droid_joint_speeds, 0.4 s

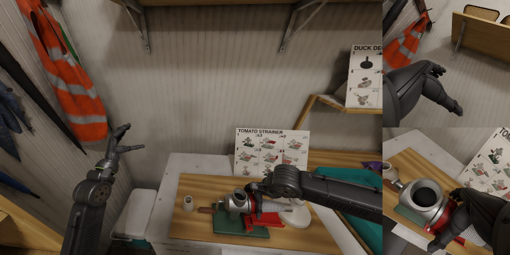R joints 83 67 -101 126 65 -63 70, 414 -209 169, -34 16 -93, 94 -1 -35, 81, tips 13 -23 96, 18 101 97, 3 102 98, -11 102 95, -24 97 79. L joints -1 14 13 133 35 -24 50, 508 242 401, 77 -64 0, -53 -64 -55, 81, tips 13 10 103, 18 -89 104, 3 -90 105, -11 -90 102, -24 -88 86. Torso joints 845. Base. Camera 142 6 686, 84 6 -54, 7 -100 0

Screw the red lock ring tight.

[-0.68, 0.31, -0.20, 0.55, -2.71, 0.10, 1.20, 0.00, 0.000, 0.000, 0.000, 0.000, 0.000, 0.000, 0.000, 0.000, 0.000, 0.000, 0.000, 0.000, 0.000, 0.001, -0.003, 0.02, 0.00, 0.00, 0.00, -0.01, -0.02, 0.01, 0.00, 0.000, 0.000, 0.000, 0.000, 0.000, 0.000, 0.000, 0.000, 0.000, 0.000, 0.000, 0.000, 0.000, 0.000, 0.000, -0.005, 0.000, 0.000, 0.000]
